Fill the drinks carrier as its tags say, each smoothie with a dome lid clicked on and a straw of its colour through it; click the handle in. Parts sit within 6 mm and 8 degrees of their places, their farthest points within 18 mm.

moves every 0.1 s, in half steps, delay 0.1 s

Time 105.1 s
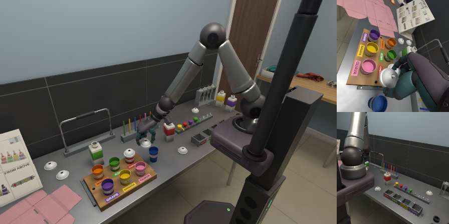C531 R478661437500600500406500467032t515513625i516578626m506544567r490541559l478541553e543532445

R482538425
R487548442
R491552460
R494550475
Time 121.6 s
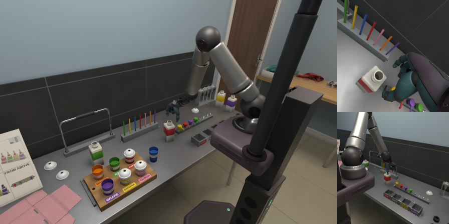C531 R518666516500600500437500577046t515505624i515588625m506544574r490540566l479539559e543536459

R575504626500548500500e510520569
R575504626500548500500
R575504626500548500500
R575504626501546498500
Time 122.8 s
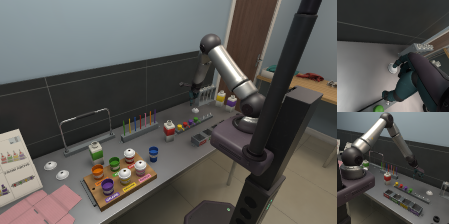C531 R553669577500600499511501599046t515505624i515588625m506544574r490540566l479539559e555550495

R555526593503522500500
R549534581503516500500
R542542570502512501500
R536552558500508500500
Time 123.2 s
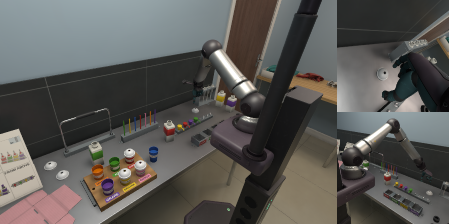C531 R562673592500600500523500597046t515505624i515588625m506544574r490540566l479539559e560559504

R529560548
R523568536
R516570525
R509564515
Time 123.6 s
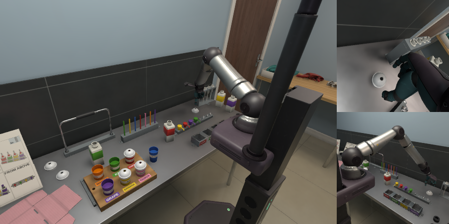C531 R567683600500600499526501597046t515505624i515588625m506544574r490540566l479539559e563570511

R507552508
R503532502
hold
R501504498
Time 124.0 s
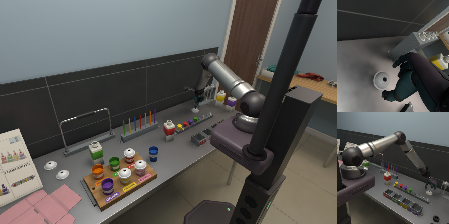C531 R568692602500600499526501597046t515505624i515588625m506544574r490540566l479539559e563576513

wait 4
R500498497
hold
hold
R500512497
R500528497
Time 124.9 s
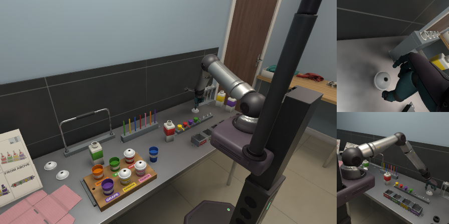C531 R568692602500600500526500597046t515505624i515588625m506544574r490540566l479539559e562577513

R500544497
R501550498
R501544498
R501534498
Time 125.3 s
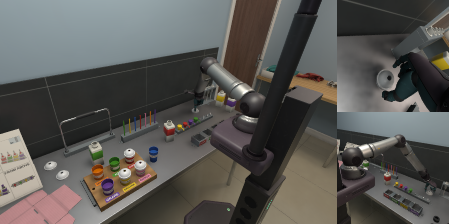C531 R568699602500600499526501597046t515505624i515588625m506544574r490540566l479539559e561583514

R501520498
hold
hold
hold
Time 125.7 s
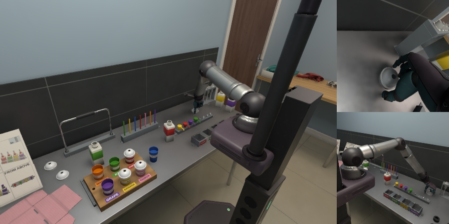C531 R568702602500600500526500597046t515505624i515588625m506544574r490540566l479539559e561585514

Rt500506500i500495500
hold
Rt500506500i500495500
Rt500505500i500495500
Rt500504500i500495500
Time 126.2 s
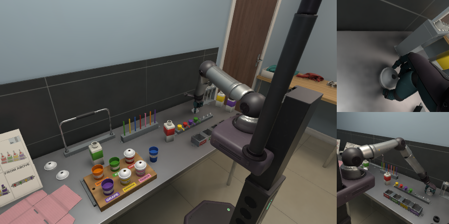C531 R568702602500600500526500597038t515511624i515584625m506544574r490540566l479539559e561586514

Rt500504500i500495500
Rt500502500i500497500
Rt500505500i500494500m500500497r500500498l500501498
R501496498r500500497l501500497
R501484498t501506500i501493500m500500497r500500497l501500497
R501464498m500500497r500500497l501501498
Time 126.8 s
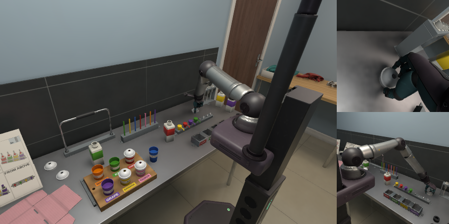C531 R568702602500600500526500597034t515513624i515581625m506544571r490540564l479539557e561585514

R500434500t501506500m500500497r500500497l500501498e513442493
R500410497m500500497e516424489
R498398493r500501498l500501498e518414483
R496396489
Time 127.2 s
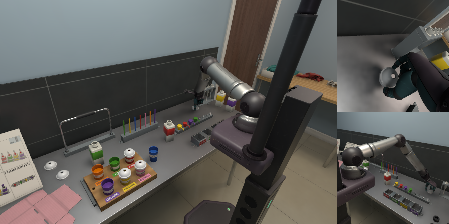C531 R568692602500600500526500597033t515514625i516581626m506544568r490540561l479540554e563574513

R491400483
R484406478
R477412467
R472420461
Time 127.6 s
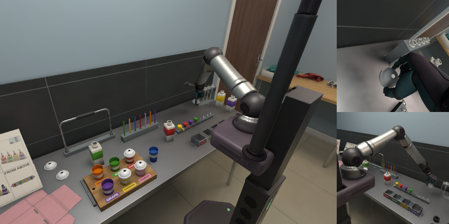C531 R566676599500600500526500597033t515514625i516580626m506544567r490541560l479541553e563561507

R467430452500498500500
R463440446500496500500t500506499i500494499m500500499r500501499
R458452440500492500500
R454460435500490500500
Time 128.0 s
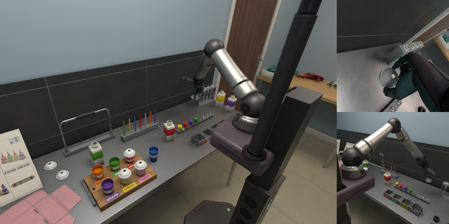C531 R560665592500600500524500597032t515514624i515580625m506544567r490542559l479541553e560551499

R448470427500486500500
R442478418500484500500
R434486409500480500500
R428492399500476500500
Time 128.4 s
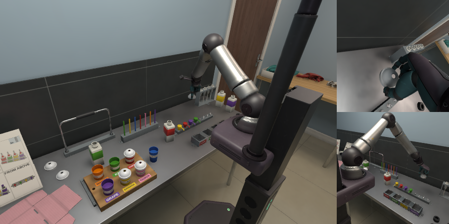C531 R551660580500600500517500599032t515514624i515580625m506544566r490542559l479541553e554545489

R423496393500474500500
R419498385498472499500
R416498383499470502500
R418498381499470502500
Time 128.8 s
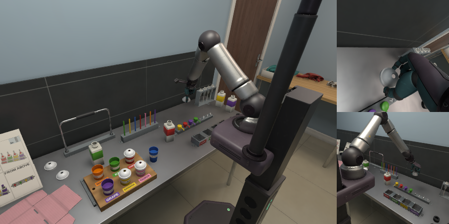C531 R538660563501600500502500600032t515515624i515580625m506544566r490542559l479541553e547541476

R418498381499470502500
R416498383500470500500
R416500383498470499500
R416500383500470500500
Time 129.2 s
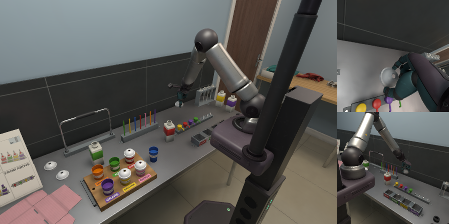C531 R524659544500600500485500599032t515515624i515580625m506544566r490542559l479541553e541538461

R416498383500470500500
R419498382500470500500
R418498381500470500500
R418498384500468500500
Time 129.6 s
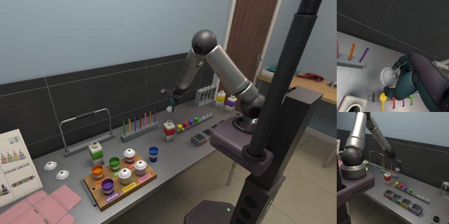C531 R510659524500600500469500595032t515515624i515580625m506544566r490542559l479541553e537537446

R416498383500468500500
R418500384497470500500
R416498383497470500500
R416498383499470502500
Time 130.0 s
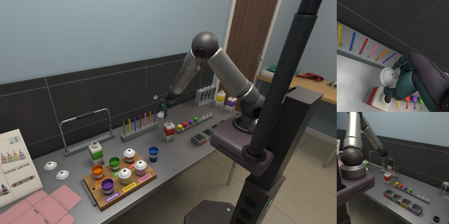C531 R496659506501600500453500588032t515515624i515580625m506544566r490542559l479541553e537537434

R418498381500470500500
R418498381500470500500
R418498381500470500500
R418498384499470502500
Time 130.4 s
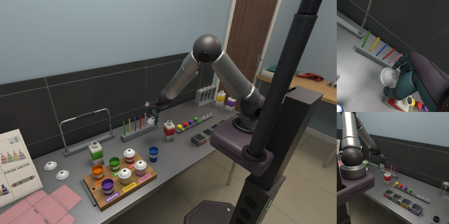C531 R482659486501600500438500579032t515515624i515580625m506544566r490542559l479541553e537538424

R416498383499468502500
R416498383499468502500e498508476
R416498383500470500500
R418498384500470500500
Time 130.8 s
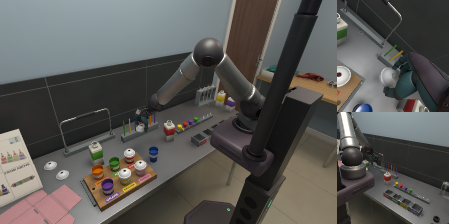C531 R467659467500600500425500567032t515515624i515580625m506544566r490542559l479541553e537540419

R418500384500474500500
R421504386499476502500
R426512393499482502500
R433520403499486502500
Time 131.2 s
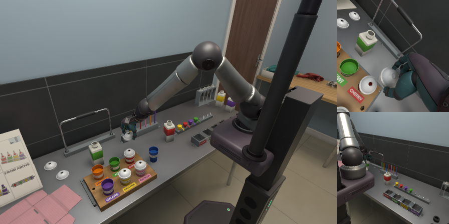C531 R453660449501600500416500555032t515515624i515580625m506544566r490542559l479541553e534544416

R443528416500490500500
R453534433
R465544448
R475550460
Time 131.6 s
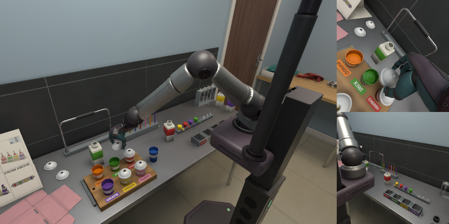C531 R444665435501600500414501550032t515515624i515580625m506544566r490542559l479541553e530552411

R485550473
R491544485
R498528493
hold
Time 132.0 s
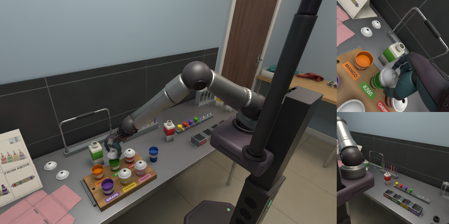C531 R440673431501600500414501550032t515515624i515580625m506544566r490542559l479541553e527559408

R503502500
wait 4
R503498502
hold
hold
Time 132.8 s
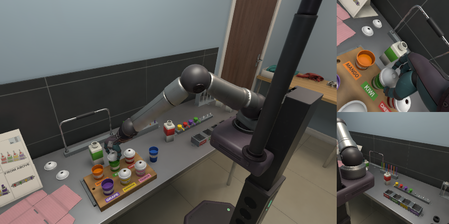C531 R440674431501600500414501550032t515515624i515580625m506544566r490542559l479541553e527559408

R504508501
R506520499
R506530499
R504534501
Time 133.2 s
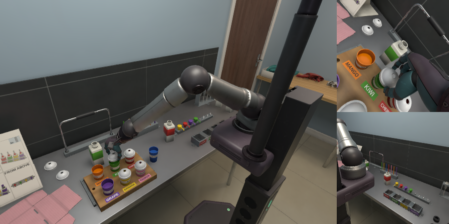C531 R441677431501600500413501550032t515515624i515580625m506544566r490542559l479541553e526561407

R503530500
R503524500
R503516500
hold
